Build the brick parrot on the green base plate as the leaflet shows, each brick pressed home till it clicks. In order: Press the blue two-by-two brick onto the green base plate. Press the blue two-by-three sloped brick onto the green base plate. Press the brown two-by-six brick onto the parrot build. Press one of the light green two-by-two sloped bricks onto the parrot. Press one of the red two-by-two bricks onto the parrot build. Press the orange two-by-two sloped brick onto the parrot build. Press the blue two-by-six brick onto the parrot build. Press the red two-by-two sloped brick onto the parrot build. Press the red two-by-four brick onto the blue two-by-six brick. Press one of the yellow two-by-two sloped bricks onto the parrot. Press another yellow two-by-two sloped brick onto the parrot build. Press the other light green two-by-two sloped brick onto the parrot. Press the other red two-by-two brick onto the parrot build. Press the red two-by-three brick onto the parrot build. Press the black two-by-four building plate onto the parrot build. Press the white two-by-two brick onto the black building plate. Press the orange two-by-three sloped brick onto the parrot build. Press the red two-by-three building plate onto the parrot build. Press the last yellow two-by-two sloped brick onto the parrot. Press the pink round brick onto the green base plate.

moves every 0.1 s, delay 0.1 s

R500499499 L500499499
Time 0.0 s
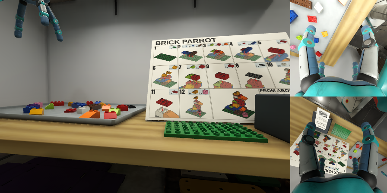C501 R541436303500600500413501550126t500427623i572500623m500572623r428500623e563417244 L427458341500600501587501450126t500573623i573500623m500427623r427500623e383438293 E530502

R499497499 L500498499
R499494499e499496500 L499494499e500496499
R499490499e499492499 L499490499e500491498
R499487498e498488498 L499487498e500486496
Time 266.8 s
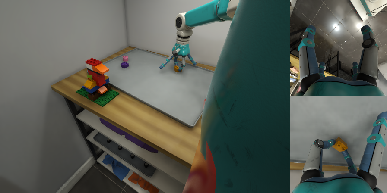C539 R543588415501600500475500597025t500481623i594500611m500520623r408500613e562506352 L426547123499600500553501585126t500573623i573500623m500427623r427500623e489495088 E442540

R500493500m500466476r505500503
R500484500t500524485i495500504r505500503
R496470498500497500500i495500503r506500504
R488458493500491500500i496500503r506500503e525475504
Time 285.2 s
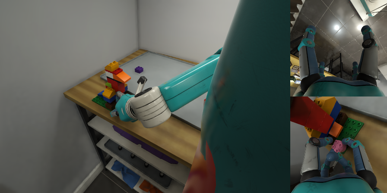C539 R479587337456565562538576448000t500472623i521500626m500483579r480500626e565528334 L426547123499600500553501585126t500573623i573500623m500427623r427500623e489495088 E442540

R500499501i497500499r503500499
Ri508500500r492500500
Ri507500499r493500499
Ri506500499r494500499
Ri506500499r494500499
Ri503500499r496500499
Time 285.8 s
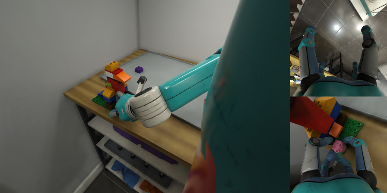C539 R479587338456565562538576448000t500472623i527500625m500483579r473500625e565528334 L426547123499600500553501585126t500573623i573500623m500427623r427500623e489495088 E442540

Ri502500499r498500499
Ri501500499
hold
hold
R500493499
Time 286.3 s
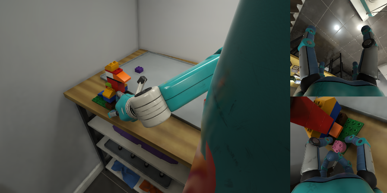C539 R479587338456565562538576448000t500472623i530500624m500483579r471500624e565528334 L426547123499600500553501585126t500573623i573500623m500427623r427500623e489495088 E442540

R500487499
R500487500
R500490500501500501500
R500494500
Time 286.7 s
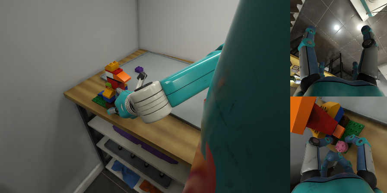C539 R479582337455564562538577448000t500472623i530500624m500483579r471500624e565527335 L426547123499600500553501585126t500573623i573500623m500427623r427500623e489495088 E442540

hold
hold
Ri492500499r509500500
Ri494500501r506500501
Ri494500501r506500501
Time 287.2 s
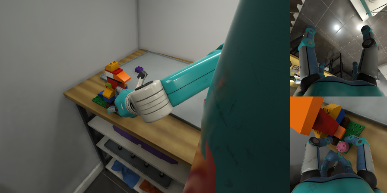C539 R479582338455564563537577448000t500472623i525500624m500483579r476500624e565527335 L425547123499600500553501585126t500573623i573500623m500427623r427500623e489495088 E442540

Ri494500501r506500501
Ri494500501r506500501
Ri494500501r506500501
Ri493500500r508500499
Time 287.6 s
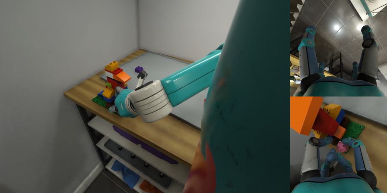C539 R479582338455564563537577448000t500472623i520500625m500483579r481500626e565527335 L426547123499600500553501585126t500573623i573500623m500427623r427500623e489495088 E442540

Ri492500499r509500498
Ri491500498r508500498
Ri493500498
Rr503500499
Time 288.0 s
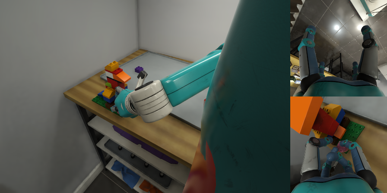C539 R479582338455564563537577448000t500472623i511500624m500483579r490500624e565527335 L425547123499600500553501585126t500573623i573500623m500427623r427500623e489495088 E442540

hold
hold
R501500501
R501501501499499500500
R501502501
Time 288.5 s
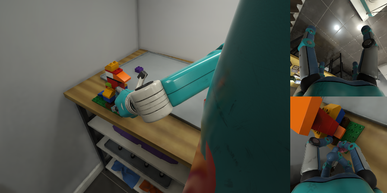C539 R479583338455564562538577448000t500472623i509500623m500483579r491500623e566527335 L426547123499600500553501585126t500573623i573500623m500427623r427500623e489495088 E442540

R501503500
R500504500
R500504500
R500506499
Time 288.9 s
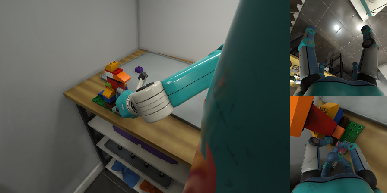C539 R480584338454564562537577448000t500472623i508500623m500483579r492500623e565527335 L425547123499600500553501585126t500573623i573500623m500427623r427500623e489495088 E442540

R500508499
R500509499
R500510499r498500501
R500511499
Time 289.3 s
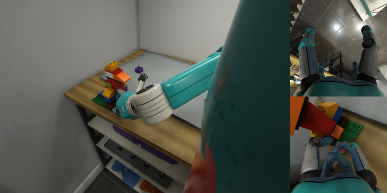C539 R479585339454563563537578449000t500472623i508500622m500483579r493500623e565527335 L425547123499600500553501585126t500573623i573500623m500427623r427500623e489495088 E442540

R499514498r496500502
R499516498
R499500501499500500500r494500503
Rr492500504
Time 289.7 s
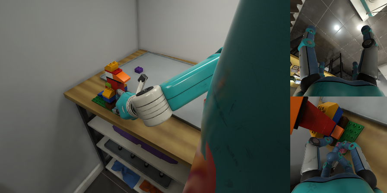C539 R479585339454563563537578449000t500472623i507500622m500483579r492500623e565527335 L425547123499600500553501585126t500573623i573500623m500427623r427500623e489495088 E442540

Ri500500501r492500504
hold
hold
hold
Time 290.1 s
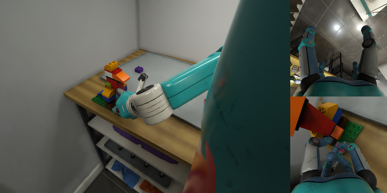C539 R479585339454563563537578449000t500472623i506500622m500483579r491500624e565527335 L425547123499600500553501585126t500573623i573500623m500427623r427500623e489495088 E442540

R501493498
R504484494
R511476485r504500498
R518475475r506500497
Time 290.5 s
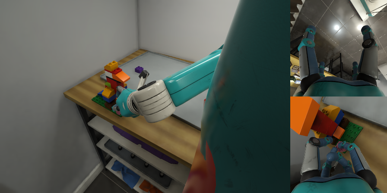C539 R482579335454563563537578449000t500472623i507500623m500483579r486500626e568526335 L426547123499600500553501585126t500573623i573500623m500427623r427500623e490495088 E442540

R516481477
R508491489
hold
hold
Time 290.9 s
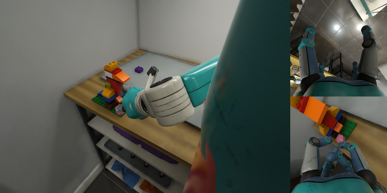C539 R486574330454563563537578449000t500472623i507500623m500483579r491500624e570526334 L425547123499600500553501585126t500573623i573500623m500427623r427500623e489495088 E442540

R506493492
R508485485
R493474491500502500500
R472463502500503500500
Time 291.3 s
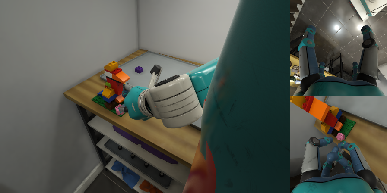C539 R486568326455563563536578449000t500472623i507500623m500483579r492500624e569527333 L425547123499600500553501585126t500573623i573500623m500427623r427500623e489495088 E442540

R456459512500504500500
R448460521500505500500
R448461529
R454463535500499500500
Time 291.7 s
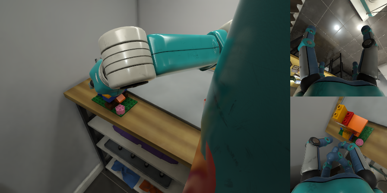C539 R466552334458563566533578447000t500472623i507500623m500483579r492500624e549528337 L426547123499600500553501585126t500573623i573500623m500427623r427500623e490495088 E442540

R469469549500494500500
R484477561500490500500
R498481568500492501500
R506483568e527468520
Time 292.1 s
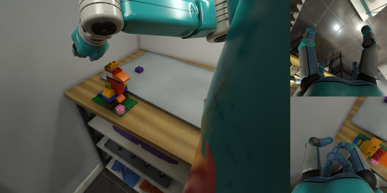C539 R457541359452563561539578450000t500472623i507500623m500483579r492500624e551514349 L426547123499600500553501585126t500573623i573500623m500427623r427500623e489495088 E442540

R511486568500500500500e524472514
R514490569500502500500
R517495569
R519500567
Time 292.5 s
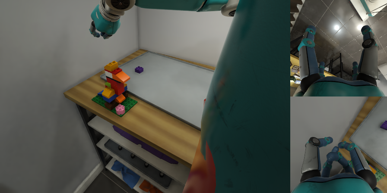C539 R462538388453563562538577450000t500472623i507500623m500483579r492500624e560502354 L426547123499600500553501585126t500573623i573500623m500427623r427500623e489495088 E442540

R519502564
R518503558
R516501549500501501500
R513500539
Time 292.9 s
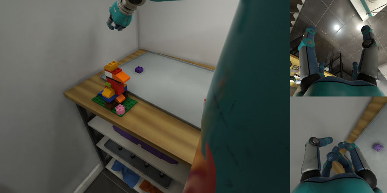C539 R470539413453563562538578449000t500472623i507500623m500483579r492500624e562495356 L425547123499600500553501585126t500573623i573500623m500427623r427500623e489495088 E442540

R509498527500502500500e496499501
R505498517
R502499508
hold
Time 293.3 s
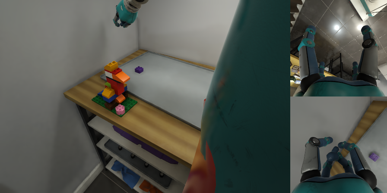C539 R472539422454563562537577448000t500472623i507500623m500483579r492500624e561495357 L426547123499600500553501585126t500573623i573500623m500427623r427500623e490495088 E442540

R501499500
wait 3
Rt500498501i504500501m500501504r497500501
Rt500487504i519500506m500513526r481500505
Rt500473504i542500506m500542545r458500505
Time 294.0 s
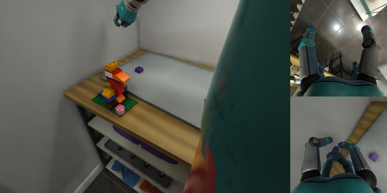C539 R473539422454563562537577449000t500471623i509500623m500483582r490500624e561495357 L426547123499600500553501585126t500573623i573500623m500427623r427500623e490495088 E442540

Rt500463500i556500500m500577540r445500500
Rt500471497i548500495m500573521r452500495
Rt500482496m500553501
Rt500491497m500528494
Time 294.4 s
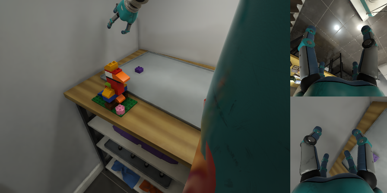C539 R473539422454563562537577449107t500433625i564500626m500553628r435500626e561495357 L426547123499600500553501585126t500573623i573500623m500427623r427500623e489495088 E442540

hold
hold
Rt500500501
Rt500500501
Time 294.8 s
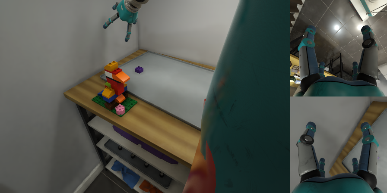C539 R473539422454563562537577449126t500427623i572500624m500572623r427500623e561495357 L426547123499600500553501585126t500573623i573500623m500427623r427500623e489495088 E442540

Rt500501500
hold
hold
hold
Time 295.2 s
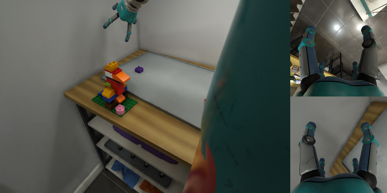C539 R473539422454563562537577449126t500428623i572500623m500572623r427500623e561495357 L426547123499600500553501585126t500573623i573500623m500427623r427500623e489495088 E442540

hold
hold
hold
hold
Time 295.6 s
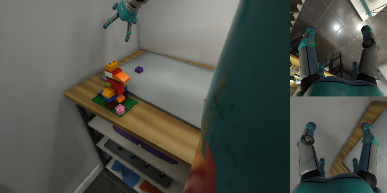C539 R473539422454563562537577449126t500428623i572500623m500572623r427500623e561495357 L426547123499600500553501585126t500573623i573500623m500427623r427500623e489495088 E442540

hold
hold
hold
hold
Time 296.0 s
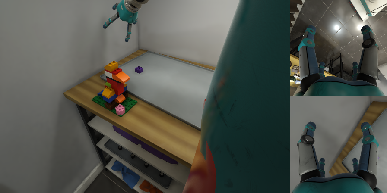C539 R473539422454563562537577449126t500428623i572500623m500572623r427500623e561495357 L426547123499600500553501585126t500573623i573500623m500427623r427500623e489495088 E442540

done
